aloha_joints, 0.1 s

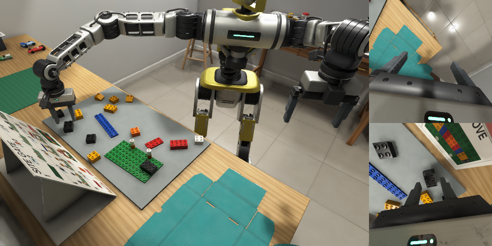R joints 95 82 -112 61 -81 75 -46, 362 -638 59, 0 0 -100, 40 -91 0, 47. L joints 114 30 -98 78 -70 98 -132, 499 157 286, 0 0 -100, 0 100 0, 110. Torso joints 386. Base. Camera 991 -116 661, -75 -7 -66, -13 99 3
[1.995, 0.528, -1.719, 1.365, -1.227, 1.713, -2.306, 1.00, 1.661, 1.432, -1.961, 1.067, -1.410, 1.311, -0.804, 0.43, 0.386, 0.000, 0.000, 0.000]

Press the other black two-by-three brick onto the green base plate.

[1.995, 0.529, -1.719, 1.367, -1.227, 1.712, -2.305, 1.00, 1.589, 1.406, -1.978, 1.039, -1.362, 1.237, -0.819, 0.43, 0.386, 0.000, 0.000, 0.000]
